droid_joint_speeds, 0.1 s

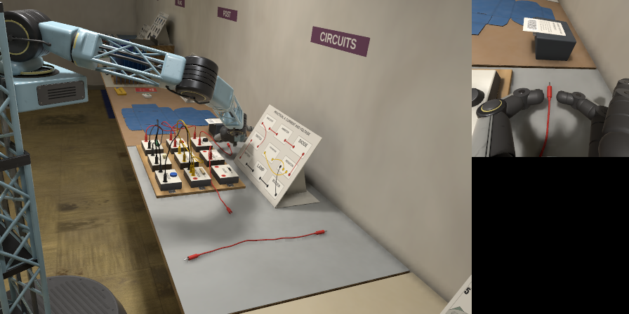R joints 50 98 58 73 -9 18 -12, 927 -57 48, 56 61 -56, 79 -60 15, 20, tips 0 -23 158, 30 122 159, 0 21 160, -30 125 157. Torso joints 708. Base. Camera -431 -1201 712, 72 58 -39, 65 -75 8

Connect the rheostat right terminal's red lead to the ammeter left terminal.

[-0.07, 0.08, 0.01, -0.12, 0.00, 0.01, -0.02, 0.87, 0.000, 0.000, 0.000, 0.000, 0.000, 0.000, 0.000, 0.000, 0.000, 0.000, 0.000, 0.000, -0.002, 0.000, 0.000, 0.00]
